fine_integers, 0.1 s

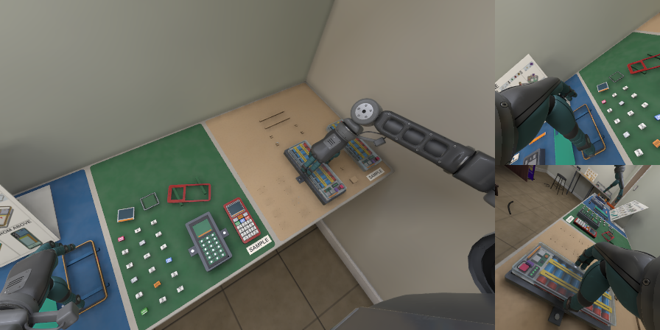R 350 -373 865, 0 0 -100, 1 100 0, 72, tips 15 3 124, 24 90 125, 7 90 125, -10 42 56. L 367 312 979, 0 1 -100, -100 0 0, 96, tips 15 12 123, 21 -106 124, 4 -106 125, -13 -107 122. Base. Camera 184 50 1499, 39 -30 -87, -51 -86 7
35008,-37307,86511,-178,-31414,-66,7157,1512,310,12444,2393,8950,12528,671,8984,12479,-997,4205,5595,36750,31222,97930,-22166,22180,51,9600,1505,1198,12309,2111,-10565,12424,396,-10618,12530,-1256,-10690,12154,0,0,0

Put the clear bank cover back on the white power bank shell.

35059,-37300,86460,-179,-31430,-203,5705,1545,1824,12443,2281,8158,12549,652,8153,12402,-995,4208,5588,36749,31224,97933,-22166,22180,53,9600,1504,1197,12309,2111,-10565,12424,396,-10618,12530,-1256,-10690,12154,0,-17,0
